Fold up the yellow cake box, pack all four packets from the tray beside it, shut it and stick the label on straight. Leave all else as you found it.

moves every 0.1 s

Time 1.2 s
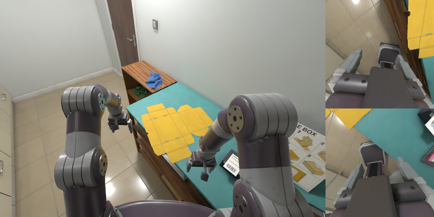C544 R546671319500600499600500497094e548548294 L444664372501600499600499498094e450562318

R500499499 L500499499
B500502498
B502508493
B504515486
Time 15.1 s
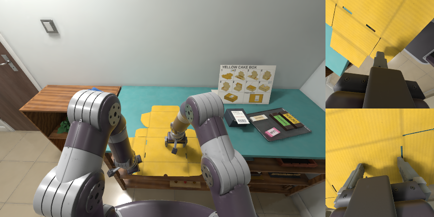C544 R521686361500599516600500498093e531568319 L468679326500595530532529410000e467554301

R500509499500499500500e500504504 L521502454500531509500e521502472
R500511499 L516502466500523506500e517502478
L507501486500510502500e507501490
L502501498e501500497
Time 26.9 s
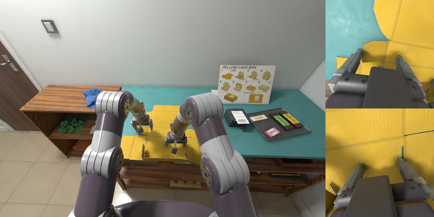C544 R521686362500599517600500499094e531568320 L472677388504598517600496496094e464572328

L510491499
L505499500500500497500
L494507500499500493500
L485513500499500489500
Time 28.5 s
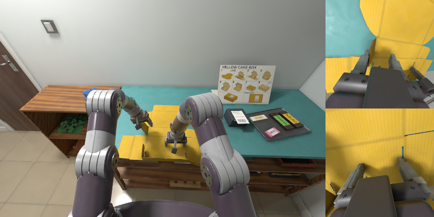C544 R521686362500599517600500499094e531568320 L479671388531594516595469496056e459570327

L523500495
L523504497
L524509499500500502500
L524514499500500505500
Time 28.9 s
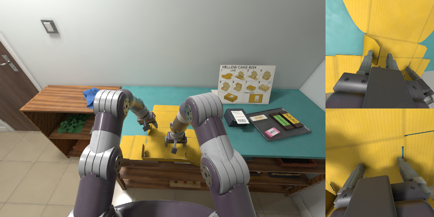C544 R521686362500599517600500499094e531568320 L489673386530594516595470496040e465571327

L522519499501500507500
L517521500501500508500
L511519500500500507500
L507513500501500505500
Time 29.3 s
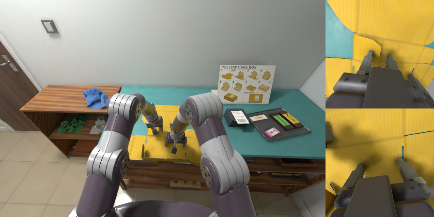C544 R521686362500599517600500499094e531568320 L496681386519597516598481496040e473576329

L503508500501500504500
L501505500
L500503500500500501500
hold
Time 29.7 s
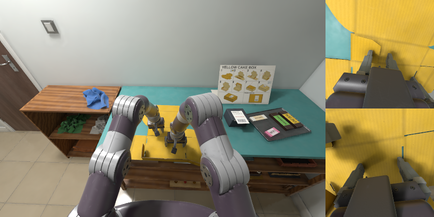C544 R521686362500599517600500499094e531568320 L497683386515597517599486496040e475578329

hold
R500501498 L493482488500500505519
R502488498 L487465474500500510540
R507464497 L492470455501500509536
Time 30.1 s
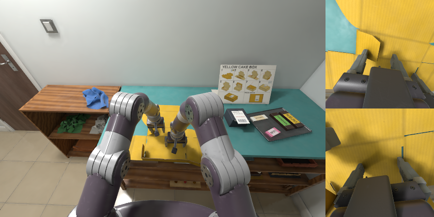C545 R521684361500599516600500499094e532566317 L494676380508598517600493496079e476570322

R513444493501499500494 L500490440500500506515
R517447483501490498500 L503516449
R518461476500478495488 L502535470499500502500
R516480472499471493500 L501534488
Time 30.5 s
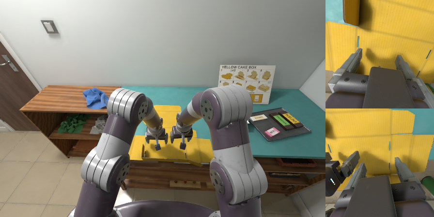C544 R527664356500598518599497515081e538551305 L494681363501598518600499497094e480565318

R513493470500469493493 L500521496
R512499467500469494500 L500511498
R511501466500468494493 L500509498
R511503468500467494500 L500510498
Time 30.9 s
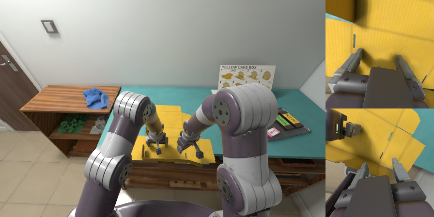C544 R533662342500598519581488558067e541546297 L495686362500598518600500497094e481568321

R511503470500468495493
R511503471501469496500
R511503470501469497493e509496483 Le501506505
R511502469501469496500e509498479 Le501506505
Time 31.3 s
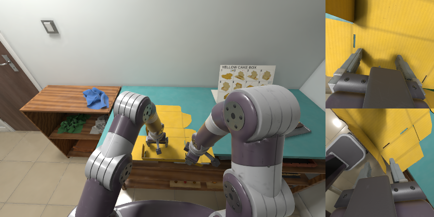C544 R538663329497598520544483588053e545543291 L495686362500598518600500497094e481568320

R511504469502469494497
R512517466501474492500e502507496 Le501507505
R514530465501481492500e498518510 Le501506506
R511524477501490494500e498516512
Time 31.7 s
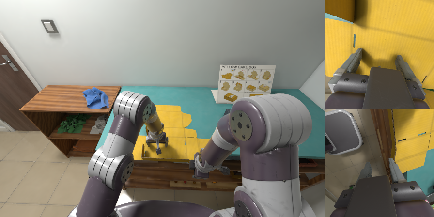C544 R543670315499598522507478597050e546546289 L495685363500598518600500497094e481568321

R505510490e498507506
R501502498499500499500e499501501
R500500500e500500500
hold
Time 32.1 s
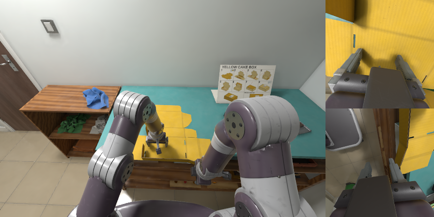C544 R544672313500598522503478597050e545547290 L495685362500598518600500497094e481568321

R500501501
R502515504e499514513 Le501506504
R504530508501499500503e499528527 Le501506504
R510523515502499500500e506523524
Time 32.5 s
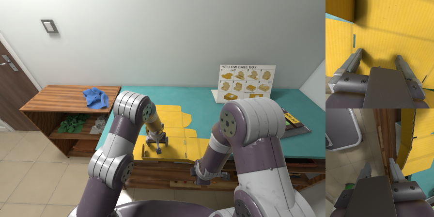C544 R545679314501597522503478597053e545553297 L495685363500598518600500497094e481568321

R516506523503500499505e513508512
R513497528504500499500e511501505
R506496528505500500508e505501504
R497496527504500500500e498501504
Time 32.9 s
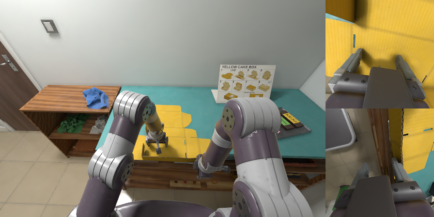C544 R549680325501596527502473596065e549555300 L495685362500598518600500497094e481567320

R489496526504501500500e491500504
R480497522e485501503
R474497518
R472498513
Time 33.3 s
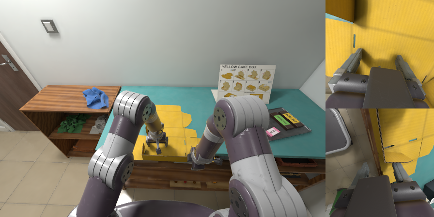C544 R542679334501595530503470595065e543556302 L495685362500598518600500497094e481567320

R473497509
R468495504
R462493501500499500478
R471495497
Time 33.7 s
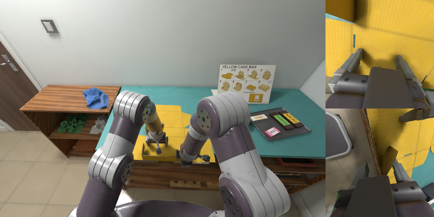C544 R528677336502595530503469595061e533554302 L495685362500598518600500497094e481567320

R488500493500499501462
R498502492
R501502494
R501501496
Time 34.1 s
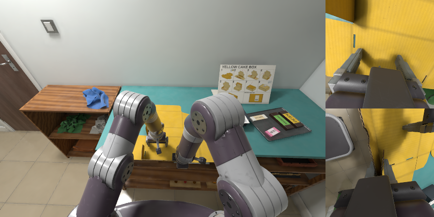C544 R525677333501595531502469595024e531555301 L495685362500598518600500497094e481568320

hold
R500500500
R500500501500500500490
hold
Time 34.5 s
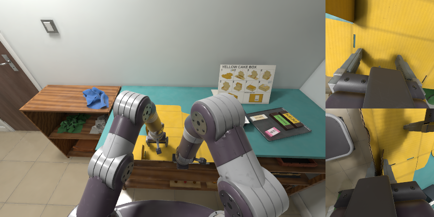C544 R525677333501595531503469595016e531555301 L495685362500598518600500497094e481567320

hold
hold
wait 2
R501476506498500505516
R502455511496500510500
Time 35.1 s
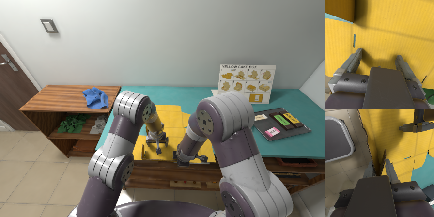C544 R526670334496595529504471596032e534552298 L495685362500598518600500497094e481567320

R502464508497499508500
R501487504
hold
hold
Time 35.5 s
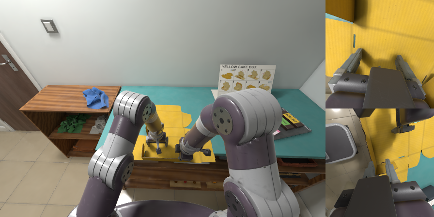C544 R526664336491596528505473596031e539546293 L495685362500598518600500497094e481567320

hold
hold
R503498504499506501510
R508495511497517504500e504497505
